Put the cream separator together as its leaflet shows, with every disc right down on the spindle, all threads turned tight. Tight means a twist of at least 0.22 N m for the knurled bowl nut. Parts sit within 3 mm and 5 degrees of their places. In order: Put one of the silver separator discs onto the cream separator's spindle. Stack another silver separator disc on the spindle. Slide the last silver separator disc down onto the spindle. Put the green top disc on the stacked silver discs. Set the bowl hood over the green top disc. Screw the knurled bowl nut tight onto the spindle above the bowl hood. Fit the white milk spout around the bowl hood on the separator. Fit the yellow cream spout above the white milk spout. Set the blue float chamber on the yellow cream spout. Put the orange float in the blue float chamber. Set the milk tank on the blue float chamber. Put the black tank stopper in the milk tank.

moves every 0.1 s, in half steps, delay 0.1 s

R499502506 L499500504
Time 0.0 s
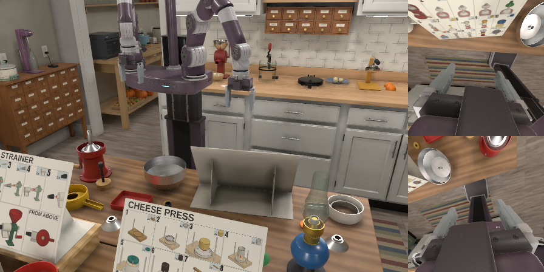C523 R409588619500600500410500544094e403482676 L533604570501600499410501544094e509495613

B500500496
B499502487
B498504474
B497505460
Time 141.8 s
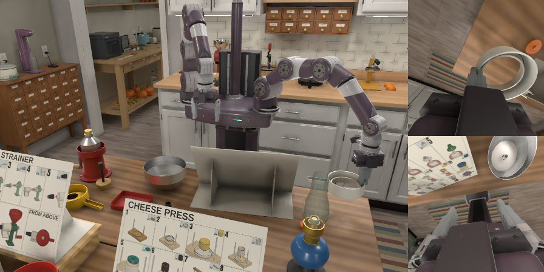C523 R497619576500600500406500535094e484513629 L643654507501600500400501506003e610555555

L441412518500532502500
L436418529502534502500
L433422537502534502500
L431430543502534502500
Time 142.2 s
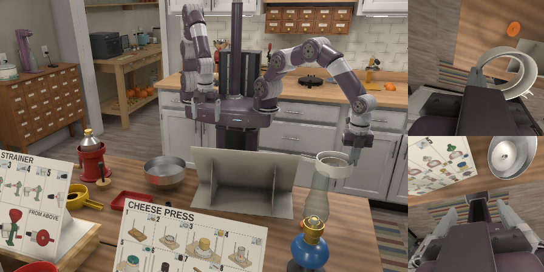C523 R497619576500600500406500535094e484513629 L632638511501600500404502527003e602542561

L432436551502532502500
L428442559502532502500
L429446565502532502500
L431452567502534502500
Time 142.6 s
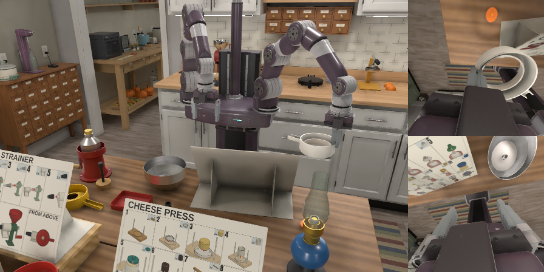C523 R497619576500600500406500535094e484513629 L617625522502600499413502549003e591528573

L431458571502534504500
L435466573502534504500
L441474570502532502500
Re504508474 L454484556502526502500e480482522
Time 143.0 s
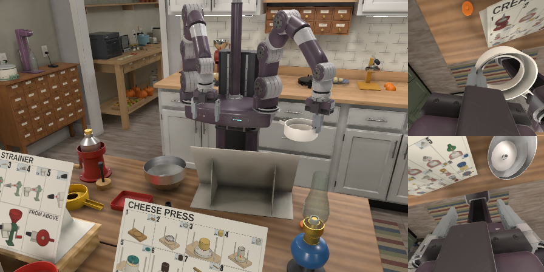C523 R497619576500600500406500535094e484513628 L602616538502600499430502571003e577518593

L471492536502518502500e492490501
L485498519e501500486
Le506504477
hold
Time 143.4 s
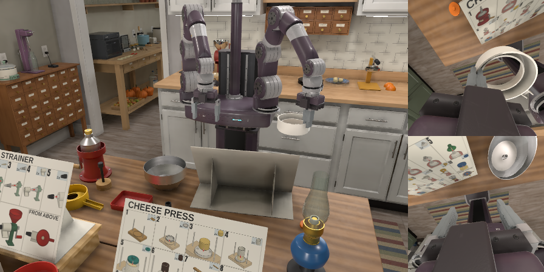C523 R497619575500600500406500535094e484514629 L598615542501600500436501577003e575516597

hold
B500500499
B498497491
B494491477
B490485462
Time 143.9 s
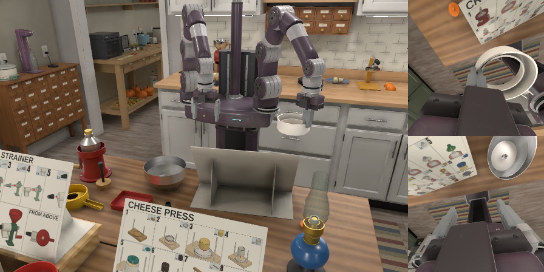C523 R496619576500600500407500536094e484513629 L597615542501600500437500577003e575516596

B487480449
B485476439
B483474433
B483474432
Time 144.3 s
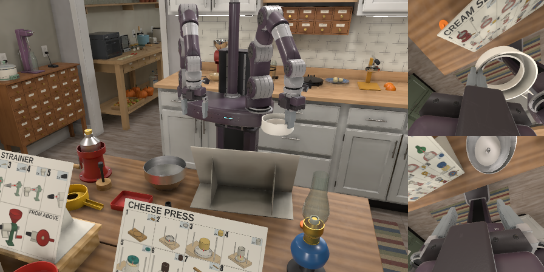C523 R482619591500600500413500549094e477513646 L576615542501600500449501586003e562515600

B483475434
B485479442
B488482453
B492487467
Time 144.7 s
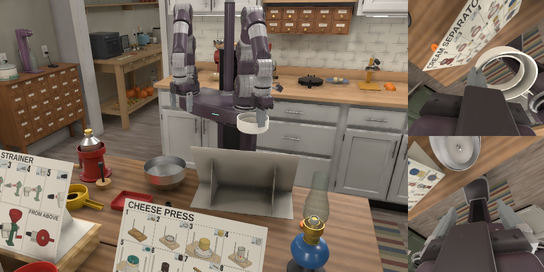C523 R466619611500600500424500565094e472513666 L549615545501600500466501594003e546515604

B496494484
B500498492
B504497487
B507494475
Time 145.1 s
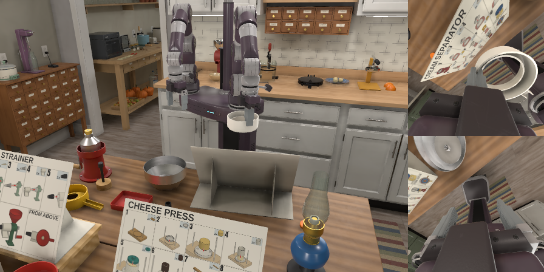C523 R462619619500600500429500570094e471513673 L540615547501600500473500596003e540516606

B509492463
B512489451
B515487441
B516485434
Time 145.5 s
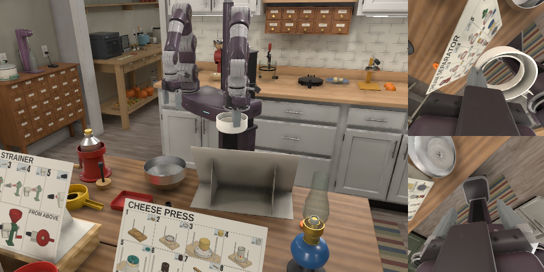C523 R451619627500600500438500579094e465513679 L520615546501600499485501599003e525515604

B517483429
B518482425
B518482423
B518482422
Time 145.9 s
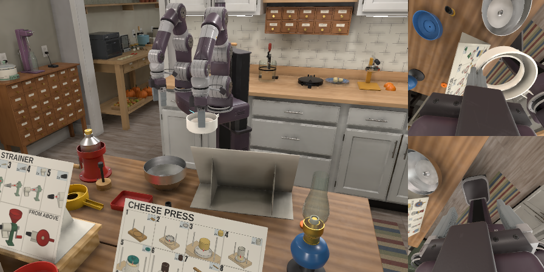C523 R433620642500600500457500590094e460513691 L483615548501600500507500600003e501515604

B518482425
B516484430
B515485437
B513487445
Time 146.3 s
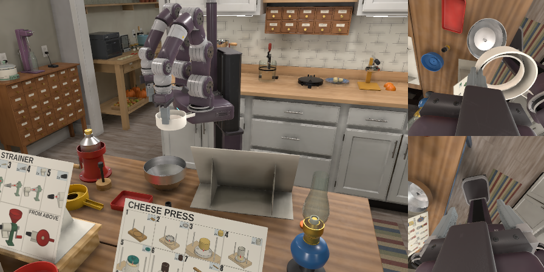C523 R421620659500600500475500597094e457513700 L451615557501600499526500597003e483515608

B511489455
B508492465
B506495476
B503498488
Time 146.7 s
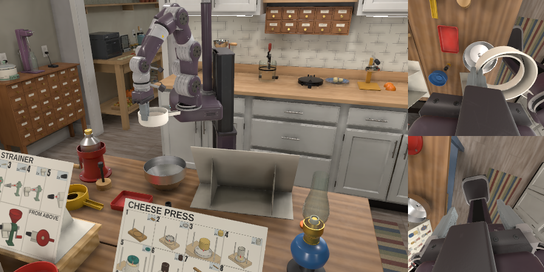C523 R414620674500600500490500599094e456513709 L429615569501600499540501592003e467515614

B503501491
B507505481
B513509466
B519513451
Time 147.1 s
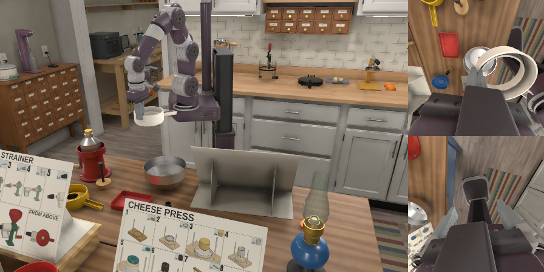C523 R413619675500600500494500600094e455513709 L424615569500600499544501590003e464515613

B524516441
B528518433
B529518431
B527517433
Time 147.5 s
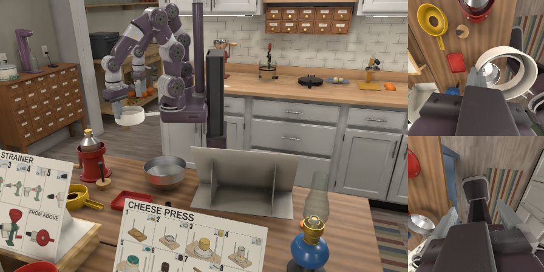C523 R404620681500600500511500599094e452514707 L397615574500600499558500581003e444516611

B525516438
B521514447
B516511460
B509506476
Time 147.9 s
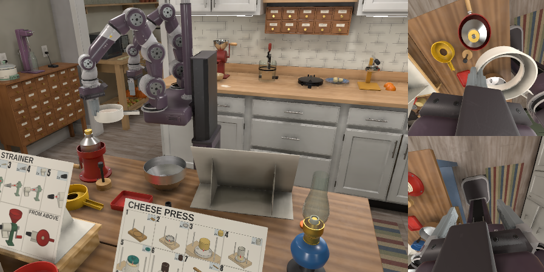C523 R397620689500600500530500595094e448514704 L369615587500600499573501568003e420516612

hold
hold
hold
hold
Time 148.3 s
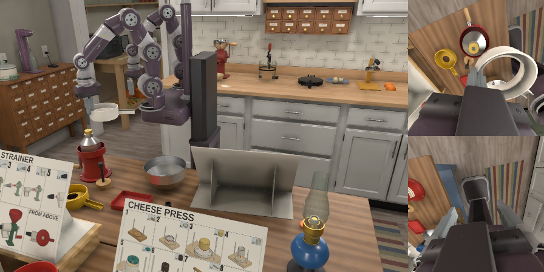C523 R396620691500600500533500594094e445514704 L365615589500600499575501566003e415516612

hold
hold
L488498497
L467502490
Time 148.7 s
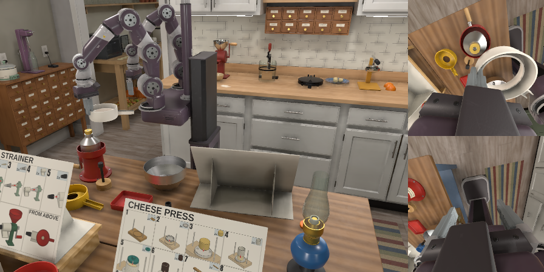C523 R396620690500600500533500594094e445514703 L365615588500600499575501566003e415516611

R500500500 L445510483500502500500
L431518478500502500500
L431532480500502500500
L443546485
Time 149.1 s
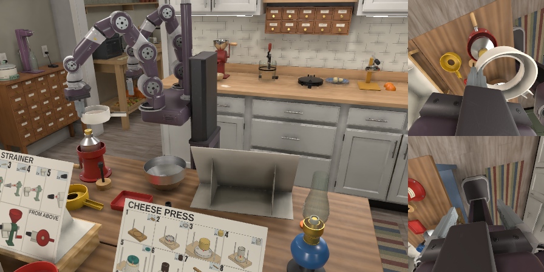C523 R396620690500600500533500594094e445514703 L352618584501600499576500565003e401521606

L468558492
L492564498
L502560502
L504550502
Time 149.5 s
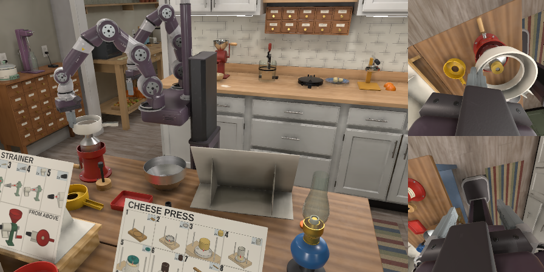C523 R396620690500600500533500594094e445514703 L345630582501600499576500565003e393527603

L504538502
L504526502
L502510502
hold
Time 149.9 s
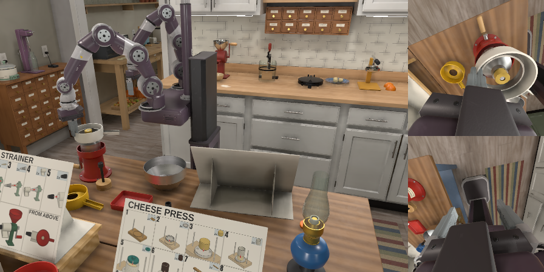C523 R396620690500600500533500594094e445514703 L346639582501600499576500565003e389531601

hold
L504498502
hold
L502500502
L502504502
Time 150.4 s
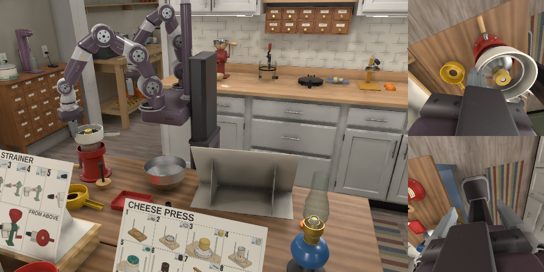C523 R396620690500600500533500594094e445514703 L346640582500600499576500565003e388531601

L502508502
L502508502
L502508502500502500500
L504508502
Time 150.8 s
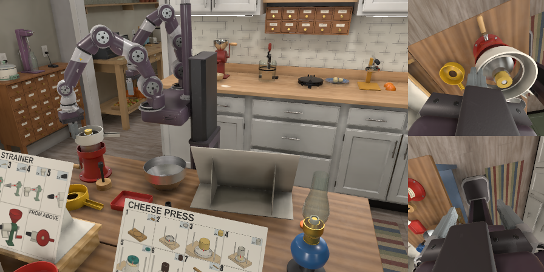C523 R396620690500600500533500594094e445514703 L346642582500600499576500565003e387532600

L504508502
L502508502
L502508502
L502508502
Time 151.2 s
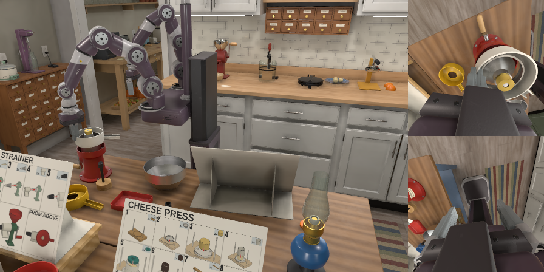C523 R396620690500600500533500594094e445514703 L346645582500600499577500564003e386533600

L502510502
L502510502
L504508502
L504508502
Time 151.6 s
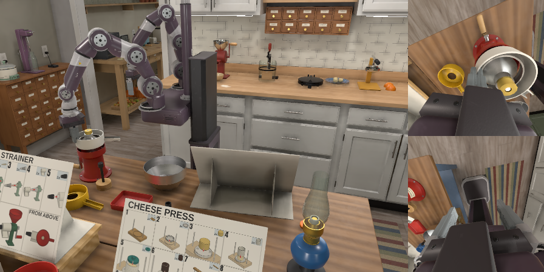C523 R396620690500600500533500594094e445514703 L346647582500600499577500564003e385535599

L504508502
L502508502
L502508502
L502510502
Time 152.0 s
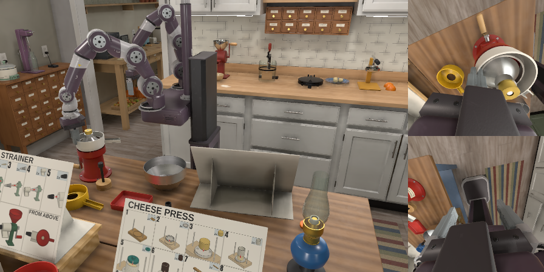C523 R396620690500600500533500594094e445514703 L346650582501600499577500564003e384536599

L502508502
L502508502
L502508502
L504508502
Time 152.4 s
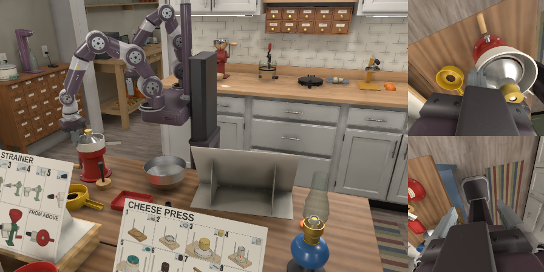C523 R396620690500600500533500594094e445514703 L345652582500600499577500564003e383538598

L502498502500500500500
hold
hold
hold
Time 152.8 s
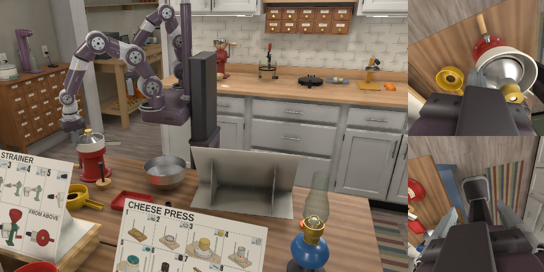C523 R396620690500600500533500594094e445514703 L345652582500600500577500564003e383538598

hold
hold
L502498502500500498514
L504498502
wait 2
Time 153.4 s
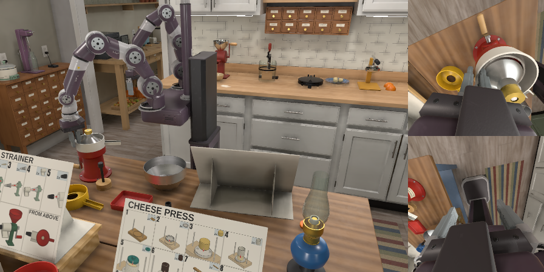C523 R396620690500600500533500594094e445514703 L345652582501600499577500564016e382538598

hold
L506488506
L506470506
L506450502
L502442496500502500510
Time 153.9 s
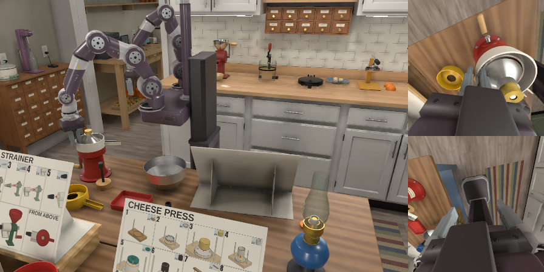C523 R396620690500600500533500594094e445514703 L345650582501600499577500564017e384536599

L491456474500508500500
L477478447500516500500
L472504427500522500500
L472524417500524500500
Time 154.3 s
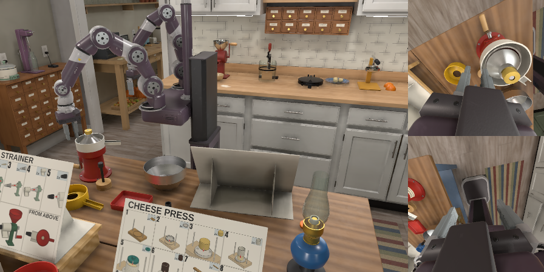C523 R396620690500600500533500594094e445514703 L343641577500600499581500559027e386534597

L478540413500526500500
L484548415500526500500
L488554419498522502500
L492560422498520502500
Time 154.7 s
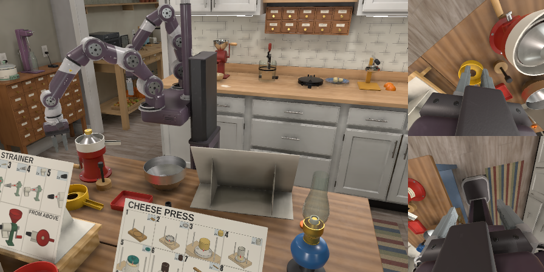C523 R396620690500600500533500594094e445514703 L338649558501600501590498543027e380544585

L496566424498520502500
L498570428498520502500
L501570436498518502500
L503570444498514502500
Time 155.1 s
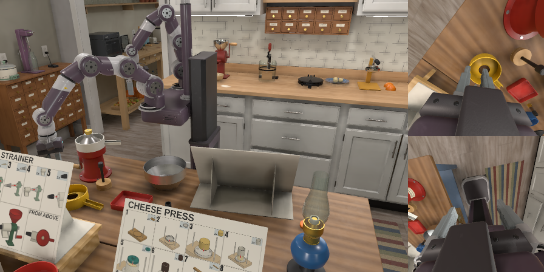C523 R396620690500600500533500594094e445514703 L336664540501600501596499527027e376564572

L502558456498510502500
L503542472498508502500
L503522486
hold
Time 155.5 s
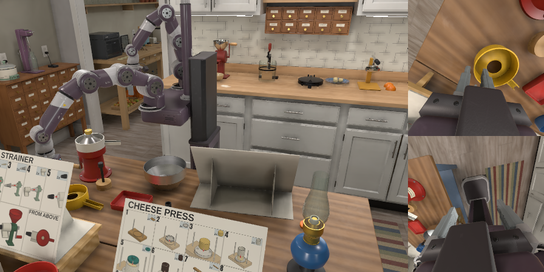C523 R396620690500600500533500594094e445514704 L336676531501600501598499519027e375574567

hold
L502498502498500500500
hold
hold
